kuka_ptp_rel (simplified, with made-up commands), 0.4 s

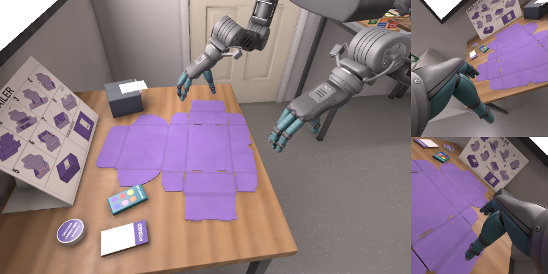R joints 8 -1 -41 108 -19 -87 38, 459 18 810, 0 0 -100, 100 0 0, 96, tips 15 -12 123, 21 106 124, 4 106 125, -13 107 122. L joints -36 36 33 144 43 -76 13, 343 382 902, 0 0 -100, -100 0 0, 96, tips 15 12 123, 21 -106 124, 4 -106 125, -13 -107 122. Torso joints 327. Base. Camera 686 686 1275, -26 -67 -69, -94 34 2

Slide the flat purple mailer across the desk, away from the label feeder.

R: PTP_REL {A1 7.91, A2 5.03, A3 -2.55, A4 -4.64, A5 7.59, A6 5.70, A7 1.25}
R: GRIP(84.3)
R: SET_thumb({thumb_x 0.0, thumb_y 11.0, thumb_z 1.0})
R: SET_index({index_x 0.0, index_y -11.0, index_z 1.0})
R: SET_middle({middle_x 0.0, middle_y -11.5, middle_z 0.0})
R: SET_ring({ring_x 0.0, ring_y -11.5, ring_z 0.0})
L: PTP_REL {A1 7.77, A2 4.73, A3 -8.51, A4 -5.73, A5 -0.74, A6 3.12, A7 -0.02}
L: GRIP(84.3)
L: SET_thumb({thumb_x 0.0, thumb_y -10.5, thumb_z 1.0})
L: SET_index({index_x 0.0, index_y 11.0, index_z 1.0})
L: SET_middle({middle_x 0.0, middle_y 11.5, middle_z 0.0})
L: SET_ring({ring_x 0.0, ring_y 11.5, ring_z 0.0})
